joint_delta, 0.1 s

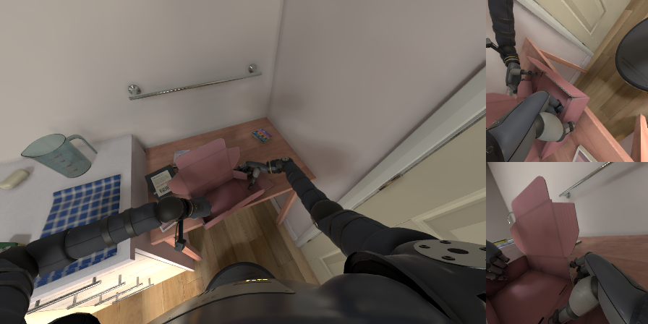R joints 30 12 -16 43 98 -74 -49, 533 -76 32, -38 76 -52, 78 57 25, 70, tips 15 -12 123, 15 103 125, 7 43 75, -10 41 66, -21 39 60. L joints 41 46 -81 119 32 -60 -11, 393 125 38, 28 33 -90, -17 94 29, 0, tips 18 -42 124, 16 -61 124, 6 -46 62, -11 -43 56, -22 -42 51. Torso joints 787. Base. Head -10 52. Camera 124 -13 691, 61 -11 -79, -17 -98 0

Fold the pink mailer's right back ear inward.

R509484511458516482426501t500500500i500503498m500500500r500500500l500500500 L499500500495498505499500t500475488i503517494m500501501r500500500l500500500 B500500500
